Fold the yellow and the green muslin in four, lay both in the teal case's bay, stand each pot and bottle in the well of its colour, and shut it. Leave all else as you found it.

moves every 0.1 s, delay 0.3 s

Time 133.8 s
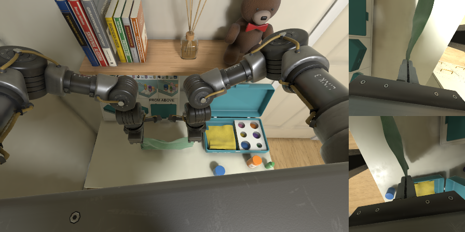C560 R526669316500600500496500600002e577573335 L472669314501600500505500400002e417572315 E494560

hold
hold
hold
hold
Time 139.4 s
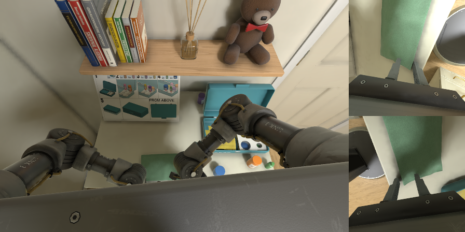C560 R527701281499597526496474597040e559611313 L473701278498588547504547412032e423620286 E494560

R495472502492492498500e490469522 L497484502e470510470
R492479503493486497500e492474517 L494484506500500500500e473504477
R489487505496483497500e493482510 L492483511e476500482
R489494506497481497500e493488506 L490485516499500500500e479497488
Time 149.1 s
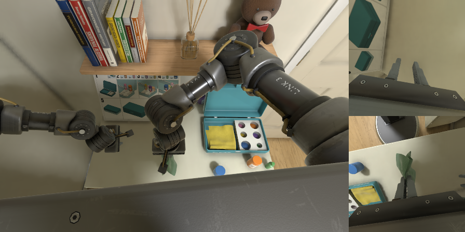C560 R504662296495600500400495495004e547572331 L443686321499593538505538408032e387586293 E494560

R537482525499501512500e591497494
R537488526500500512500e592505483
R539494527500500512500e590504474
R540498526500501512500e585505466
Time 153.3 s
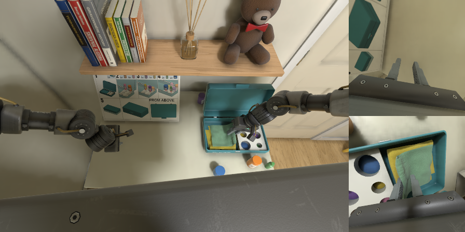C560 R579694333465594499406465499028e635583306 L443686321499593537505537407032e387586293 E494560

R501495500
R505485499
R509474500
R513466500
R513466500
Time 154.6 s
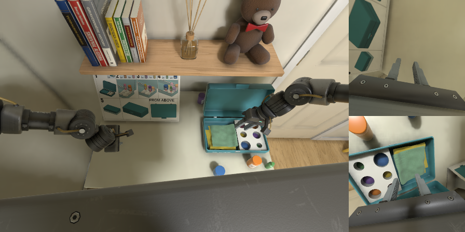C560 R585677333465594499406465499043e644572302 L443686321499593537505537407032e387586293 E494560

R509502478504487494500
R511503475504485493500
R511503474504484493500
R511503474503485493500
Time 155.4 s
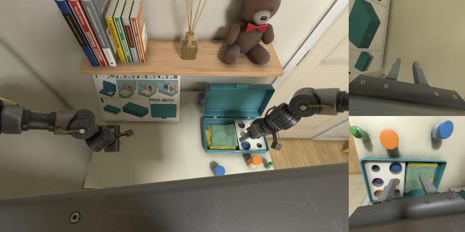C560 R592679318479598500408481467062e648570297 L443686321499593537505537407032e387586293 E494560

R511502475502484493500e502500497
R510503476501485493500e500500500
R509502479500487494500
R507501484500490495500
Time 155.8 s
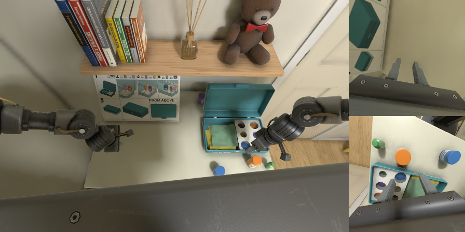C560 R597680308490599500416491446062e650570295 L443686321499593537505537407032e387586293 E494560

R505501489500493497500
R502501494
hold
hold
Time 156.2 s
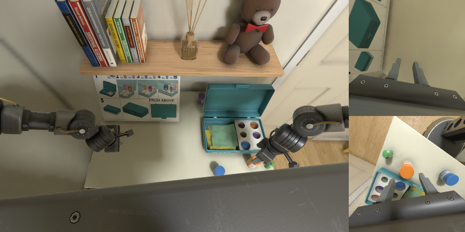C560 R601681299499600500429499430062e650571294 L443686321499593537505537407032e387586293 E494560

hold
R500507501
R501515502
R501519501
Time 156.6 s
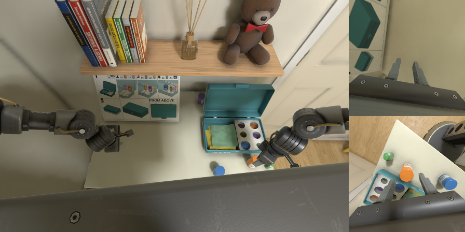C560 R601681298499600500430499429062e650571294 L443686321499593537505537407032e387586293 E494560

R500520500
R499517500
R500513500
R500507500
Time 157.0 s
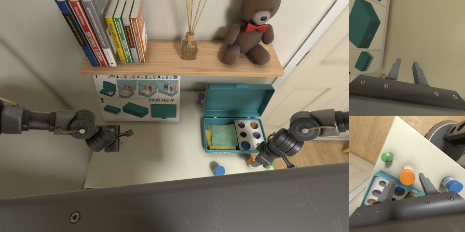C560 R601687298500600499430499429062e648574295 L443686321499593537505537407032e387586293 E494560

hold
R500500500
hold
R500500500500500499473
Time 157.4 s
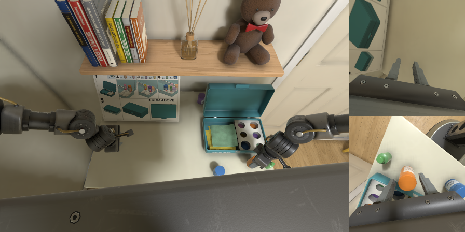C560 R601692298499600499430499429062e647577295 L443686321499593537505537407032e387586293 E494560

hold
hold
hold
hold
hold
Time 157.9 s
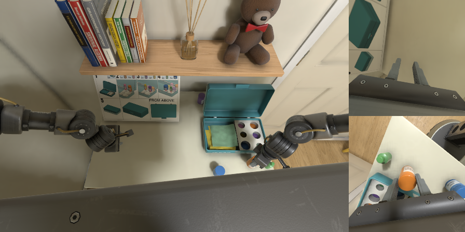C560 R601692298500600499430500429041e646578296 L443686321499593537505537407032e387586293 E494560

R500488500500500500492
R500475501500499500500
R501462506500495500500
R503456510500492500500
R505457516500488500500e508471499
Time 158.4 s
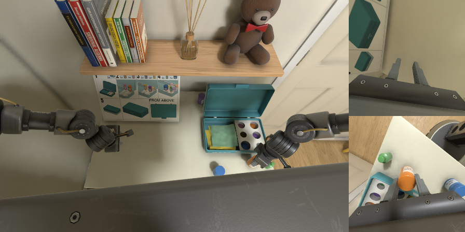C560 R601689298500600500430500429041e647577295 L443686321499593537505537407032e387586293 E494560

R506465521500484500500
R507477524499482500500
R507489524499482500500
R507497524500482500500
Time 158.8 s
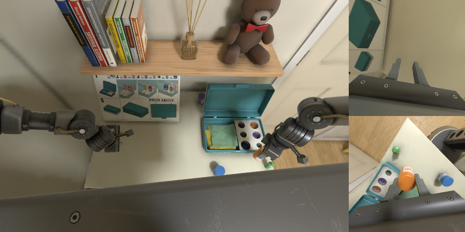C560 R603670305500600500443500418041e652563294 L443686321499593537504537407032e387586293 E494560

R507499524501481500500
R507500525501481500500
R507500524500482499500
R506500524500483499500
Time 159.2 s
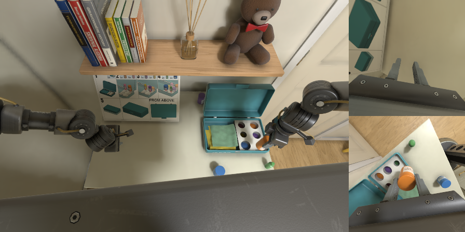C560 R605667314500600499464499407041e651561295 L443686321499593537505537407032e387586293 E494560

R506500524500482500500
R507499524500482500500
R507499524500482500500e493494511
R507500524501482500500
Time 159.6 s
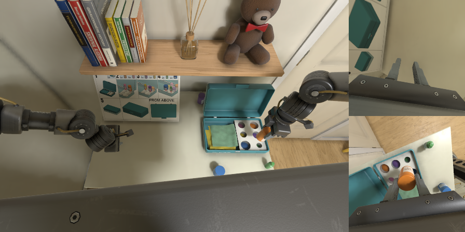C560 R608667325500600499494500400041e649560299 L443686321499593537505537407032e387586293 E494560

R506501524501482500500
R507504523500482500500
R507509524500482500500
R507517522500482500500
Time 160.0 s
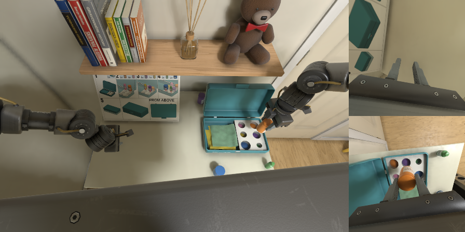C560 R611667334500600500517500401041e646558303 L443685321499593537504537407032e387586293 E494560

R506522520500484499500
R504521516500488499500
R503517511501492500500
R501509505501496500500
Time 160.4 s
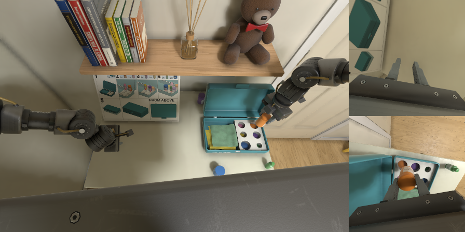C560 R613672344500600500542500409041e642560308 L443685321499593537505537407032e387586293 E494560

hold
R500499500500500500500
hold
R500500500
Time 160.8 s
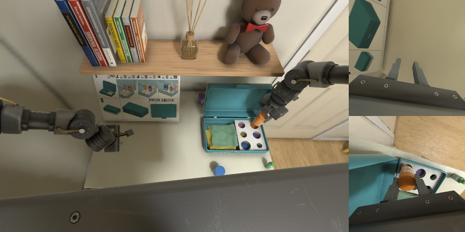C560 R614678348501600500551500414041e637564311 L443685321499593537505537407032e387586293 E494560

hold
R499502499
R497503499
R497504499
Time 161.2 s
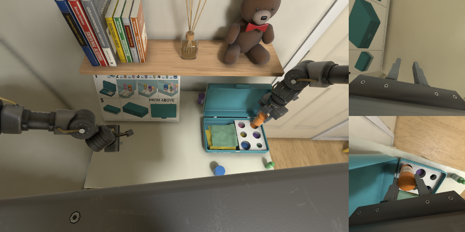C560 R614678348500600500551500414041e637564311 L443686321499593537505537407032e387586293 E494560

R498505500
R499506500
R500506500
R500505500
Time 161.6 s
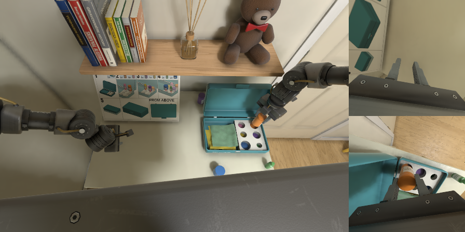C560 R613680348500600500551500414041e636566312 L443685321499593537505537407032e387586293 E494560

R500505500
R500506500
R500506500
R500505499
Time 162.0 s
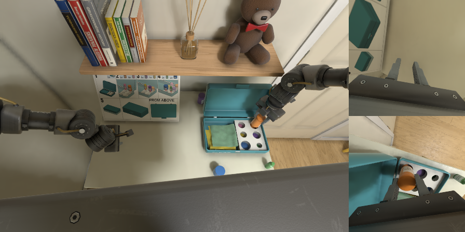C560 R613683348500600500551500414041e635567312 L443685321499593537505537407032e387586293 E494560

R500503499
R500502500
R500503500
R500505500
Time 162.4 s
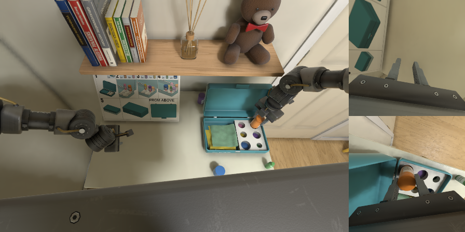C560 R613685348500600500551500414041e634568313 L443686321499593537505537407032e387586293 E494560

R500505500
R499505500
R499506500
R500506500
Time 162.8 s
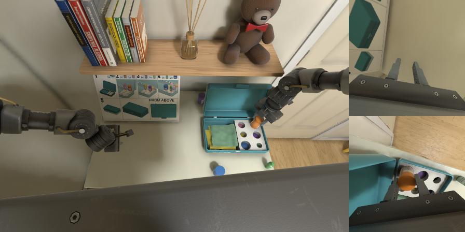C560 R613687348500600500551500414041e633570313 L443685321499593537505537407032e387586293 E494560

R500505500
R500505500
R500505500
R500504499
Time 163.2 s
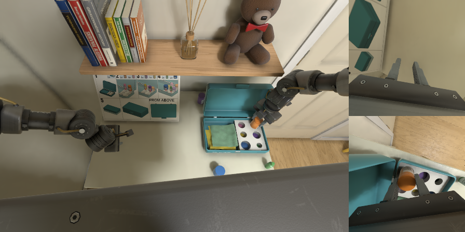C560 R613689348500600500551500414041e632572313 L443685321499593537505537407032e387586293 E494560

R500502499
hold
hold
R500501500500500500510
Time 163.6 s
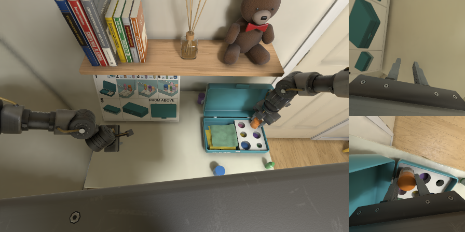C560 R613691348500600500551500414041e632573313 L443685321499593537505537407032e387586293 E494560

R500501500500500500508
hold
hold
hold
hold
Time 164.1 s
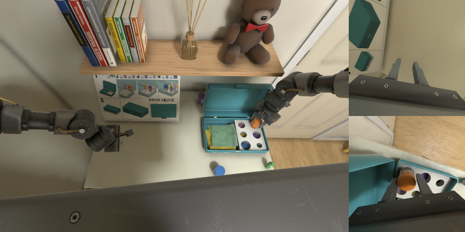C560 R613691348500600500551500414051e632573313 L443686321499593537505537407032e387586293 E494560

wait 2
R500487500502500500500
R500474499505501500500e517479491
R498467497507506500500e522476486
R495468494508511501500e523480482
R494471493508515502500e521485481
